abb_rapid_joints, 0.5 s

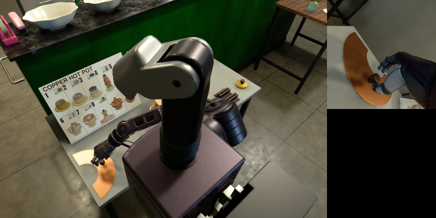R joints 49 24 -92 72 113 -21 -87, 457 51 797, 25 25 -94, -8 97 24, 36, tips 13 15 104, 20 63 105, 6 64 105, -9 34 55, -18 33 50. Torso joints 761. Base. Camera -93 152 1694, 51 -42 -75, -63 -77 0
MoveAbsJ [49.1,23.9,-92.1,72.2,113.4,-20.9,-87.1], vmax, fine, tool0;
g_MoveTo 35.7;
Set_thumb [12.7,15.3,104.2];
Set_index [19.9,63.3,105.5];
Set_middle [5.6,63.8,105.2];
Set_ring [-8.5,33.6,55.3];
Set_little [-18.2,32.5,49.8];
Set_torso [761.0];
Set_base [0.0,0.0,0.0];

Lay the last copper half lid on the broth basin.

MoveAbsJ [46.4,22.7,-89.2,68.8,114.4,-22.4,-91.3], vmax, fine, tool0;
g_MoveTo 23.9;
Set_thumb [12.8,22.7,104.1];
Set_index [19.9,55.6,105.2];
Set_middle [5.5,57.1,104.9];
Set_ring [-8.6,33.3,55.7];
Set_little [-17.7,32.4,49.6];
Set_base [0.0,-0.2,0.0];
